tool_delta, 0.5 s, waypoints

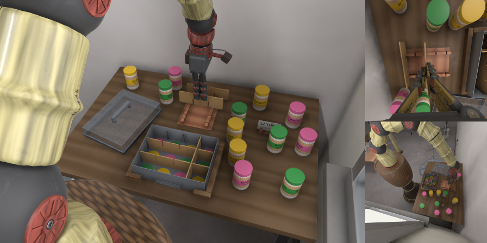R 34 688 779, 0 100 0, -31 0 -95, 2. Base. Camera 766, -3 72 69, 100 4 0

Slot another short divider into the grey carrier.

R499532466500500524498 B500500500
